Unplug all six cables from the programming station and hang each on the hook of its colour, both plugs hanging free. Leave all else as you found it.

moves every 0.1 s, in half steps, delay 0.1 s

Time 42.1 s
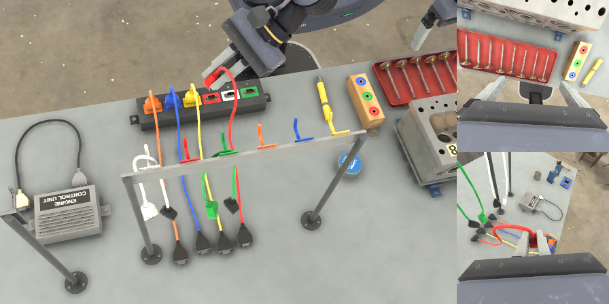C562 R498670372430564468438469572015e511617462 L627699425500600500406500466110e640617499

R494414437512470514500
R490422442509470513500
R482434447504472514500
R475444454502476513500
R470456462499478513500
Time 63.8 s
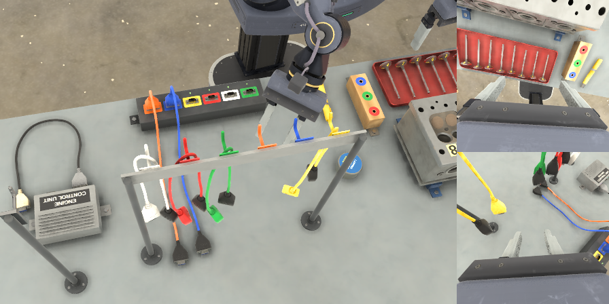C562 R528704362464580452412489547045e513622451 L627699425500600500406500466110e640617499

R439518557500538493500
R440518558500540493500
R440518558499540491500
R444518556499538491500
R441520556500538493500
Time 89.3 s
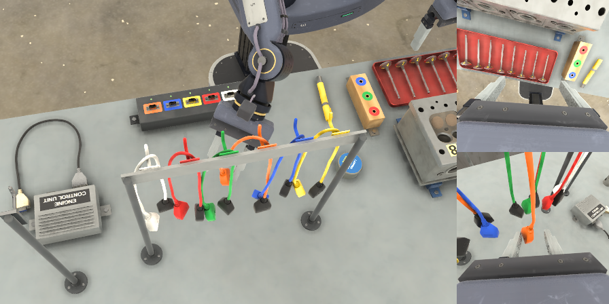C562 R505705345464569438408483535045e508626448 L627699425500600500406500466110e640617499

R500472588500500500514
R495480587
R494484578502502499503
R494488564
R496492548500500500500
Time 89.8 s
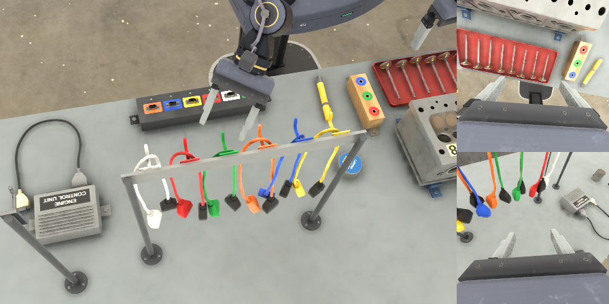C562 R505698365464569438408483535070e504617466 L627699425500600500406500466110e640617499

R498496525
R500498512
hold
hold
hold
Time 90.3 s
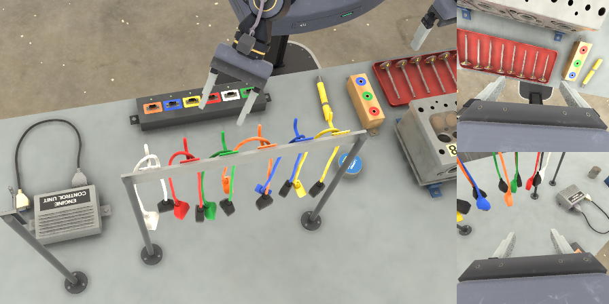C562 R504697372464569438408483535070e503616471 L627699425500600500406500466110e640617499

hold
hold
hold
hold
R499498503
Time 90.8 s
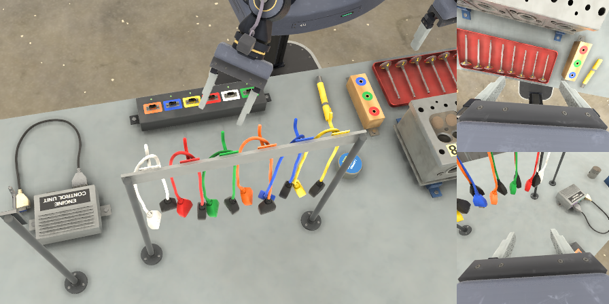C562 R504697372464569438408483535070e503616471 L627699425500600500406500466110e640617499

hold
hold
hold
hold
hold
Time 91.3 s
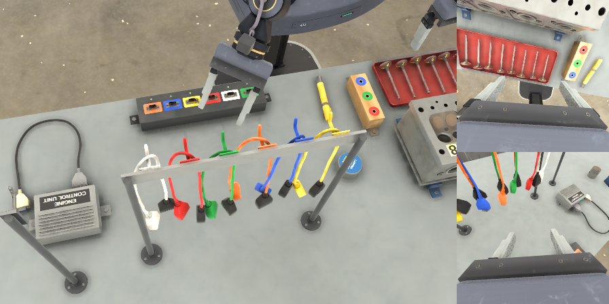C562 R504697372464569438408483535070e503616471 L627699425500600500406500466110e640617499

hold
hold
hold
hold
hold
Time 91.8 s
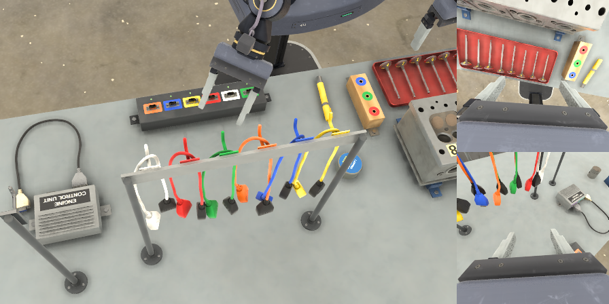C562 R504697372464569438408483535070e503616471 L627699425500600500406500466110e640617499

hold
hold
hold
hold
hold
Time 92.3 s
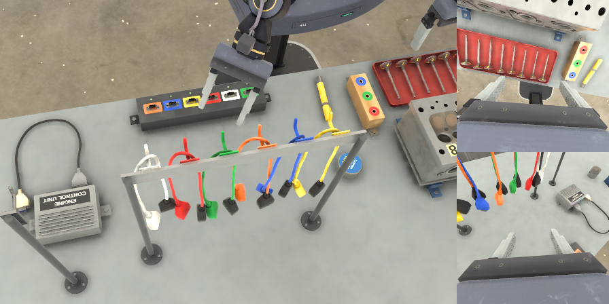C562 R504697372464569438408483535070e503616471 L627699425500600500406500466110e640617499

hold
hold
hold
hold
hold
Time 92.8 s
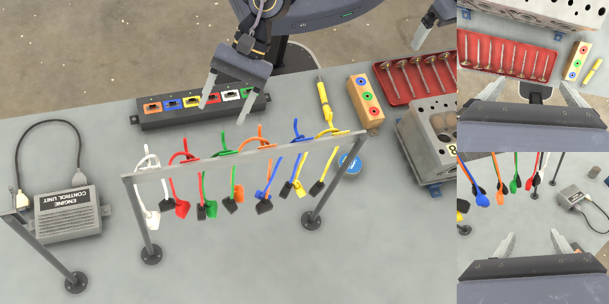C562 R504697372464569438408483535070e503616471 L627699425500600500406500466110e640617499

hold
hold
hold
hold
hold
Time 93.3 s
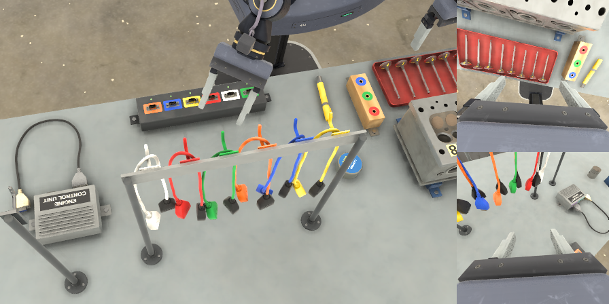C562 R504697372464569438408483535070e503616471 L627699425500600500406500466110e640617499

hold
hold
hold
hold
hold
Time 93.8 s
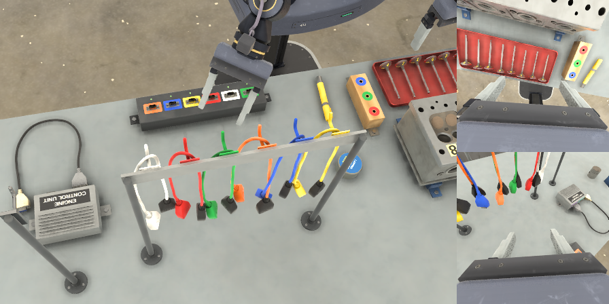C562 R504697372464569438408483535070e503616471 L627699425500600500406500466110e640617499

hold
hold
hold
hold
hold
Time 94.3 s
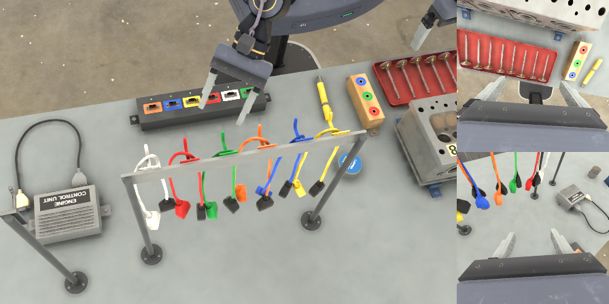C562 R504697372464569438408483535070e503616471 L627699425500600500406500466110e640617499

hold
hold
hold
hold
hold
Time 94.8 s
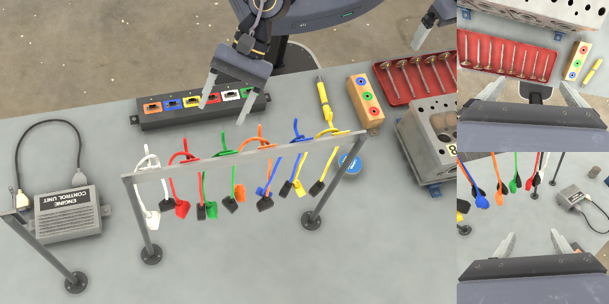C562 R504697372464569438408483535070e503616471 L627699425500600500406500466110e640617499

hold
hold
hold
hold
hold
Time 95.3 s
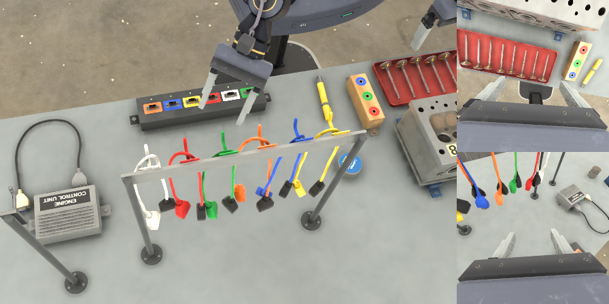C562 R504697372464569438408483535070e503616471 L627699425500600500406500466110e640617499

done
